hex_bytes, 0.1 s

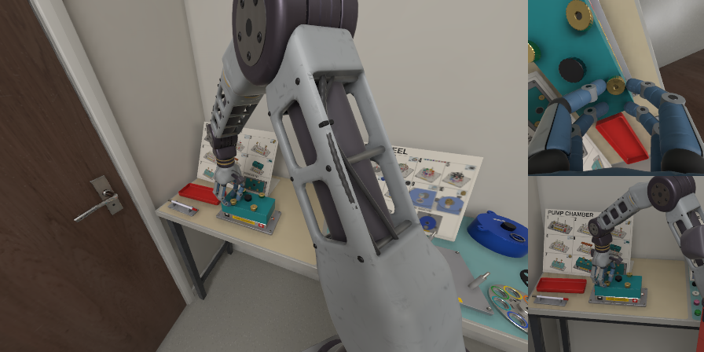R -127 441 527, 0 100 1, -72 1 -69, 25, tips 18 -20 147, 18 21 146, -18 19 147, -18 -19 147. Base. Head -18 33. Camera 541, 0 54 84, 100 0 0

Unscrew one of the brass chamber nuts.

8027D67FF809804A81D9A8008008008007EC8018007F180680080F806800800800800800
